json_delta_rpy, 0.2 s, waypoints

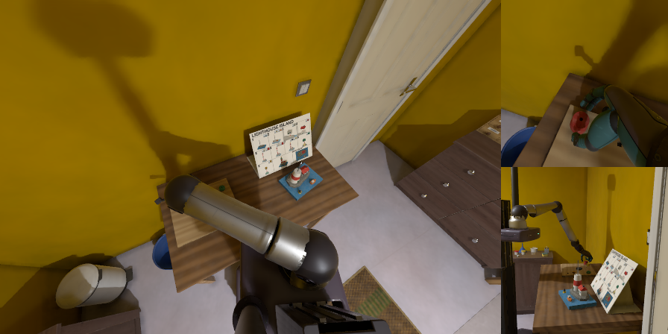R 414 561 855, -14 38 -92, 94 34 0, 52, tips 15 13 124, 24 80 125, 6 81 125, -10 40 66, -22 39 59. Base. Camera 13 154 1750, 56 -3 -83, -5 -100 0

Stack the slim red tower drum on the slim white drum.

{"arm": {"position": {"x": -0.1, "y": 0.1, "z": -13.2}, "rotation": {"roll": 0.1, "pitch": -0.1, "yaw": 0.0}, "grip": 0.55, "thumb": {"thumb_x": 0.1, "thumb_y": 0.1, "thumb_z": 0.0}, "index": {"index_x": 0.0, "index_y": 0.6, "index_z": 0.0}, "ring": {"ring_x": -0.2, "ring_y": -0.2, "ring_z": -0.6}, "little": {"little_x": 0.5, "little_y": 0.1, "little_z": -0.3}}}
